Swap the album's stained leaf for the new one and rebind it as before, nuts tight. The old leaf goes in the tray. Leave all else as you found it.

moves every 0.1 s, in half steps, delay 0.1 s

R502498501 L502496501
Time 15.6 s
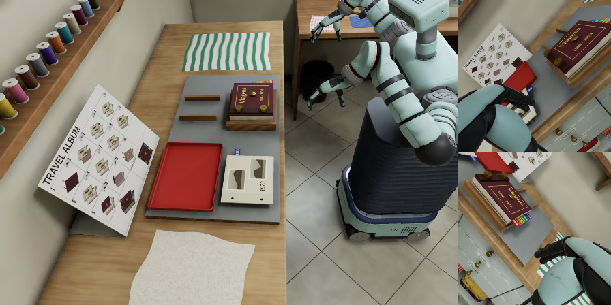C549 R582673540500600500400500502080t513490603i518589604m503590605e617646612 L564674446500600500600500498081t513510603i518411604m503410605e621666389

R504490501 L504490501e502492501
R507476500e513476499 L507476500499500502500e510474500
R509460501500500503500e520458499 L509458501e515456503
R509448501e521450498 L510446503500500503500e514446505
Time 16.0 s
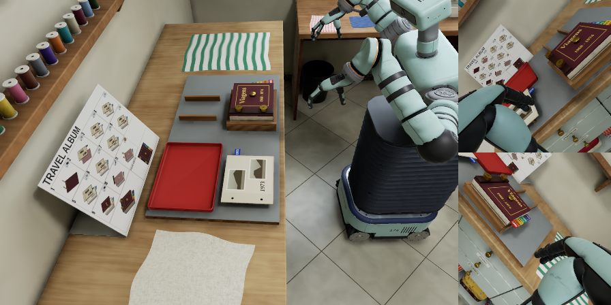C549 R582668540500600500400500502080t513490603i518589604m503590605e620641611 L564669446500600500600500498081t513510603i518411604m503410605e623660390

R506446502e520448497 L506446502e511446505
R502456501e516454499 L502454501e508452506
R497462500e513458499 L499460502e508456506
R499464502e513460499 L499464502e507458505
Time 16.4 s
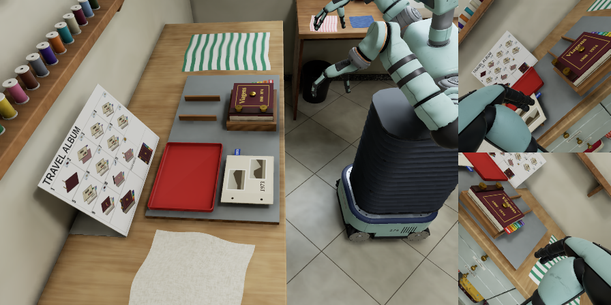C549 R583658540499600500400499502080t513490603i518589604m503590605e624629611 L565658446499600500600501498081t513510603i518411604m503410605e627648390

R502464501e513460499 L500464500e508458503
R502460501e511460498 L502462501500500500500e507458505
R499462502e510460497 L502462501e505458506
R499470502e508462499 L499470502e505460503
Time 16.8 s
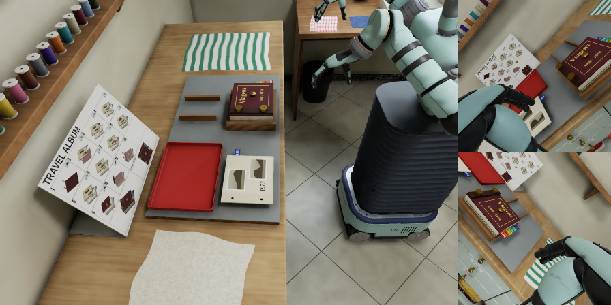C549 R583650540499600500400499502080t513490603i518589604m503590605e626622610 L565651446499600500600501498081t513510603i518411604m503410605e628641391

R497484500498500499500e506470499 L496482502501500498500e505468503
L497496500
R499500502
hold
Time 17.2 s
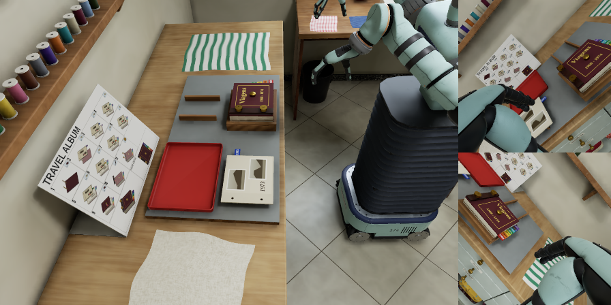C549 R582648540500600500400500502080t513490603i518589604m503590605e628616610 L564649446500600500600500498081t513510603i518411604m503410605e630634391

hold
hold
B501501502
B508504510
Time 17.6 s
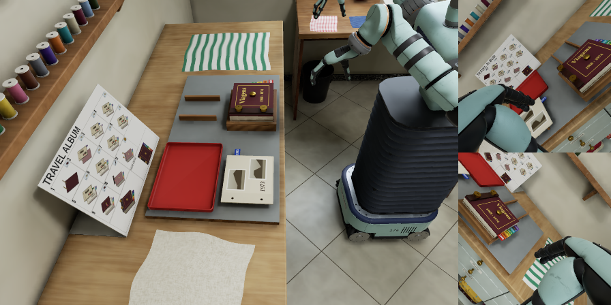C549 R582648540500600500400500502080t513490603i518589604m503590605e628616610 L564649446500600500600500498081t513510603i518411604m503410605e630634391

B517509522
B527514535
B536519547
B543524557
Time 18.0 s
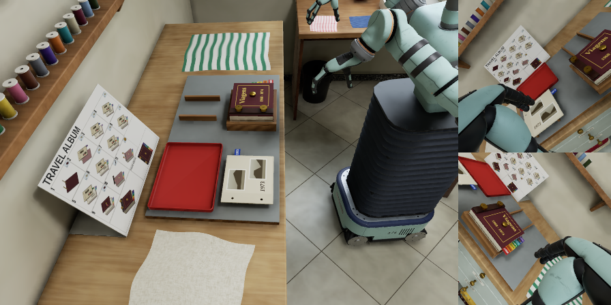C549 R568648523500600499400500492080t513490603i518589604m503590605e606616597 L560648428500600500600500508081t513510603i518411604m503410605e630635380

B549528564
L505496496500500500500 B553530569
B555531573
B556532574
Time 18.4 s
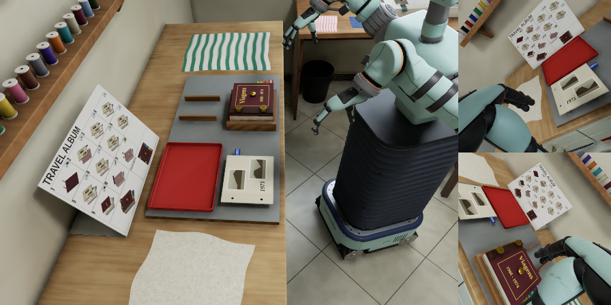C549 R544648483500600500404500471080t513490603i518589604m503590605e566616564 L556649388500600500596500529081t513510603i518411604m503410605e636634357

B554531571
B551529567
B546526561
B539522552
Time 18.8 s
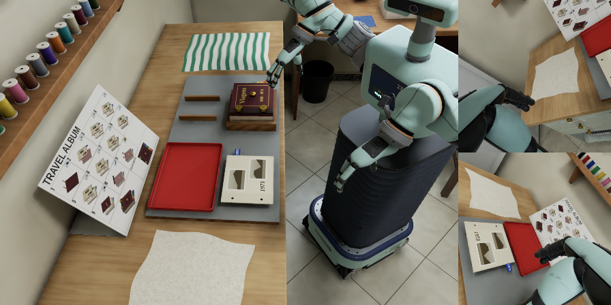C549 R531648444500600500411500454080t513490603i518589604m503590605e541616533 L560649353500600501589499546081t513510603i518411604m503410605e644634340

B531517541
B522512529
L504492512 B513506516
hold
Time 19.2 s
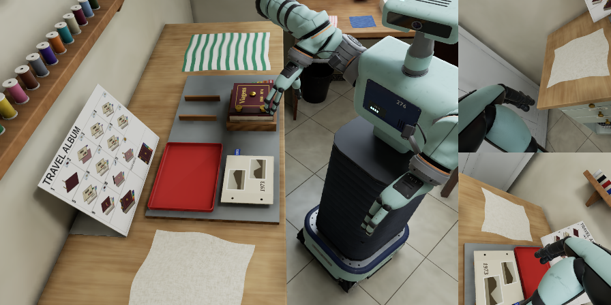C549 R527648419500600500417500444080t513490603i518589604m503590605e525616506 L567649332500600501583500556081t513510603i518411604m503410605e652634328

hold
R501496508500500500500
R501498498
hold
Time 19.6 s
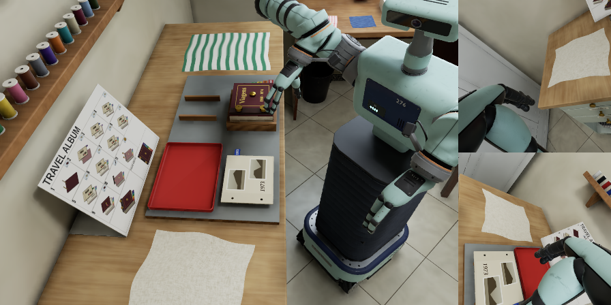C549 R527648421500600500417500444080t513490603i518589604m503590605e524616504 L567648334500600500583500556081t513510603i518411604m503410605e653634327

hold
hold
hold
R503496507
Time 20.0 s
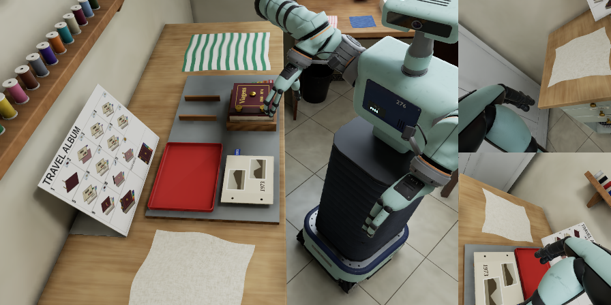C549 R527648419500600500417500444080t513490603i518589604m503590605e524616504 L567649333500600500583500556081t513510603i518411604m503410605e652634327

hold
hold
hold
Ri501500500m501500500
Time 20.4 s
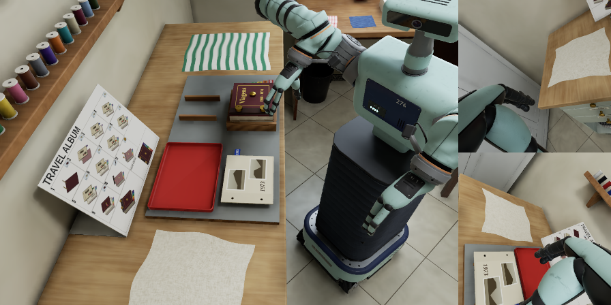C549 R527648420500600500417500444080t513490603i518589604m503590605e524616504 L567649333500600500583500556081t513510603i518411604m503410605e652634327

Ri502500500m502500500
hold
hold
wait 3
R498504513500514500500t500504501i500492501m500495500
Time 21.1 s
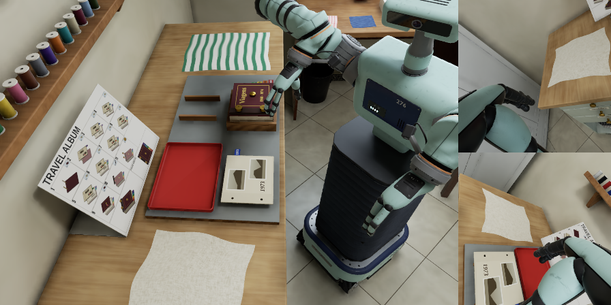C549 R527648420500600500417500444080t513490603i520589604m505590605e524616504 L567649333500600500583500556081t513510603i518411604m503410605e652634327

R496512527500532500500t500510501i500487501m500489500
R494522543500554500500t500511501i500487500m500488500
R490532556500572500500t500513500i500489500m500488500
R487538567500586500500t500511500i500488500m500488500
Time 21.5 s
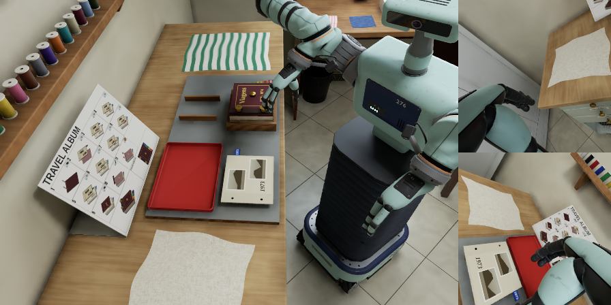C549 R526651425501600500406500465067t513498605i520577605m505580605e525615505 L567649333500600500583500556081t513510603i518411604m503410605e652634327

R486542576502598501500t500511500i500495500m500488500
R485546580502602501500t500505500i500495500m500495500
R485548580503604500500t500504500i500497500m500495500
R483546579503604500500t500504500e502498501
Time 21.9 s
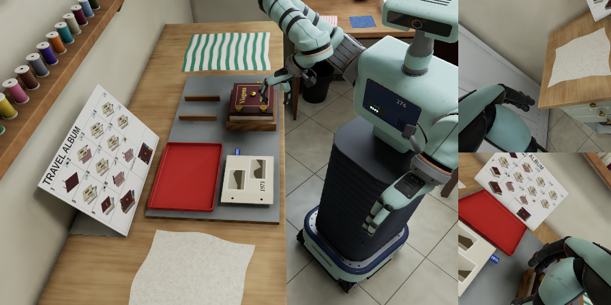C549 R522663443500600499410501544044t513510605i520567605m505567605e526613505 L567649333500600500583500556081t513510603i518411604m503410605e652634327

R483546579503602500500e503498510
R485546580502604501500t501511498i500494499m500494498e496510519
R485544580502604501500t500501500i500499500m500499500e489524529
R486542571501602498500m500501500e483538534
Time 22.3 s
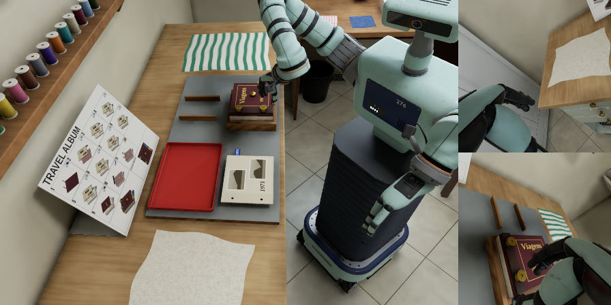C549 R518673460500600499469501595031t513518604i520562605m505562604e525616511 L567649333500600500583500556081t513510603i518411604m503410605e652634327

R489538561501602498500e479550539
R492530546502604501500
R495522531502602501500
R497516518501602498500
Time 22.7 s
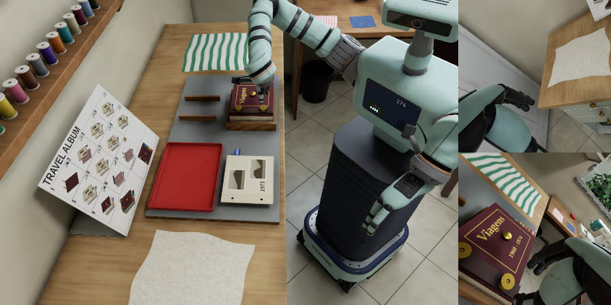C549 R516681471500600499537501593036t513515605i520563605m505564605e522624518 L567649333500600500583500556081t513510603i518411604m503410605e652634327

R501510508500602500500
R502508504500600500500
R503508502500600500500
R502508501500602500500
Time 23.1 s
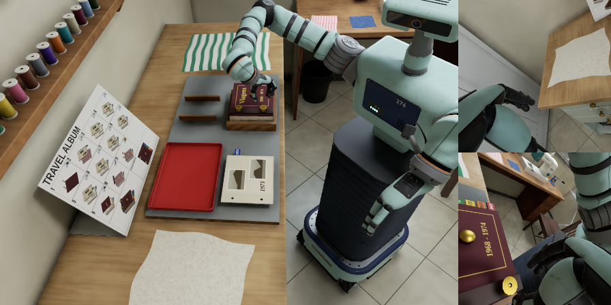C549 R515684473500600500592500539036t513515605i520564605m505564605e522635528 L567649333500600500583500556081t513510603i518411604m503410605e652634327

R502508501500602500500
R504506501499602502500
R503504500499602502500
R503506500497602500500
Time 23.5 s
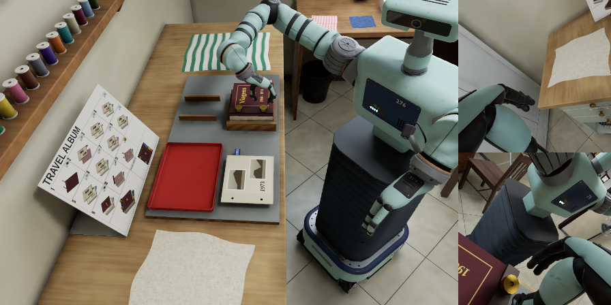C549 R515687473500600501593501462037t513514605i520564605m505564605e529639541 L567649333500600500583500556081t513510603i518411604m503410605e652634327

R503506500497602500500
R504506501499602502500
R503506500499600502500e567502547
R503504500498590503500
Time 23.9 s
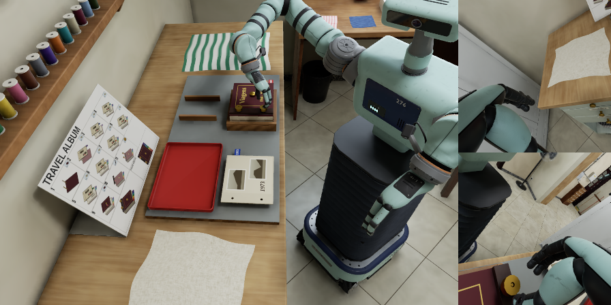C549 R515689473501600502529501404037t513514605i520564605m505564605e547639556 L567649333500600500583500556081t513510603i518411604m503410605e652634327

R504502498498574503500
R504500498497554500500
R503500500497536500500
R503498500499518502500
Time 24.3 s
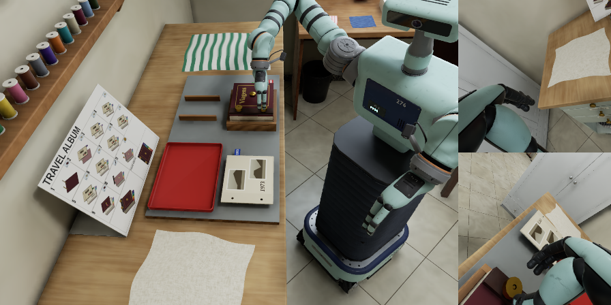C549 R516690473500600500481500402037t513514605i520564605m505564605e554638559 L567649333500600500583500556081t513510603i518411604m503410605e652634327

hold
hold
R502498501
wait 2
R504496501
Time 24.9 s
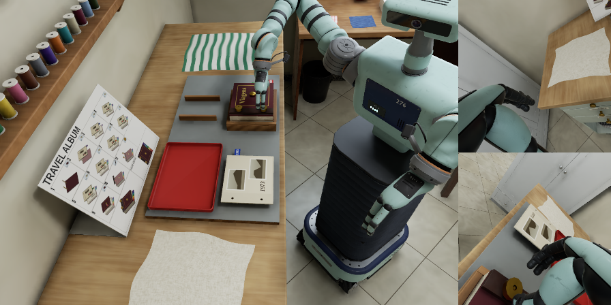C549 R516690473500600500473500404037t513514605i520564605m505564605e555638560 L567649333500600500583500556081t513510603i518411604m503410605e652634327

hold
R503496502
hold
hold
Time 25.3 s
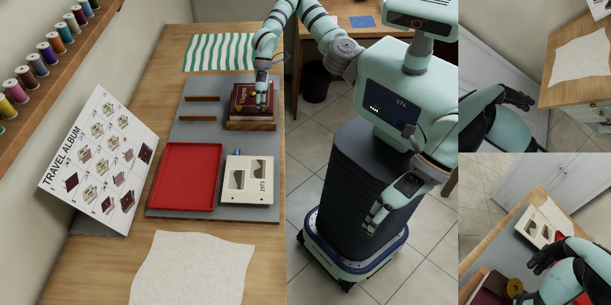C549 R516690473500600500473500404037t513514605i520564605m505564605e555638560 L567649333500600500583500556081t513510603i518411604m503410605e652634327

hold
R502512501501500498500
R500526503
R500528503
R502522501
